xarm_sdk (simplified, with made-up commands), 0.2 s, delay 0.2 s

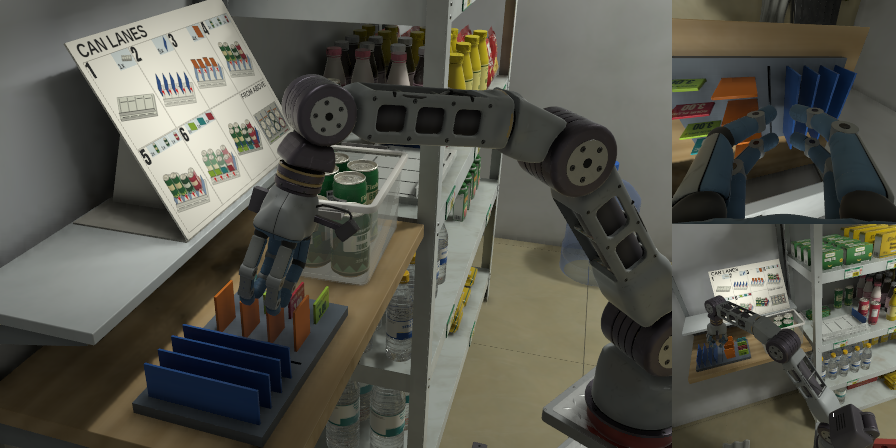R 938 -244 114, 32 -7 -94, 82 51 24, 13, tips 18 -15 146, 18 14 146, -18 14 146, -18 -15 146. Base. Camera 1387 407 600, -59 -68 -44, -75 66 -1
arm.set_servo_cartesian([937.8, -244.2, 114.5, 165.5, 12.9, 118.8])
arm.set_gripper_position(90)
arm.move_thumb(18.4, -15.0, 146.5)
arm.move_index(18.4, 14.3, 146.5)
arm.move_middle(-18.4, 14.2, 146.4)
arm.move_ring(-18.4, -14.6, 146.4)
base.move(0.0, 0.0, 0.0)

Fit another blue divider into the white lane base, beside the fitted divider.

arm.set_servo_cartesian([970.4, -245.2, 86.3, 163.1, 11.8, 118.0])
arm.set_gripper_position(89)
arm.move_index(18.4, 14.6, 146.6)
arm.move_middle(-18.4, 14.5, 146.5)
arm.move_ring(-18.4, -14.7, 146.4)
base.move(0.0, 0.1, 0.0)
